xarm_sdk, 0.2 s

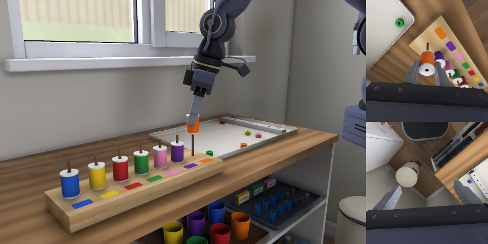R 377 -10 292, 0 0 -100, 0 100 0, 110. L 182 586 130, 4 25 -97, -99 15 0, 30. Base. Camera -527 665 289, 97 -8 -23, -8 -100 0
right.set_servo_cartesian([377.1, -9.7, 291.6, -179.9, -0.1, -180.0])
right.set_gripper_position(850)
left.set_servo_cartesian([181.7, 586.1, 130.1, -179.8, 14.6, -98.8])
left.set_gripper_position(233)
base.move(0.0, 0.0, 0.0)

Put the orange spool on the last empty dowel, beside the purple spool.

right.set_servo_cartesian([377.1, -9.6, 291.6, -180.0, -0.1, -180.0])
left.set_servo_cartesian([181.3, 585.3, 116.7, -179.8, 14.6, -98.8])
left.set_gripper_position(203)
base.move(0.0, 0.1, 0.0)
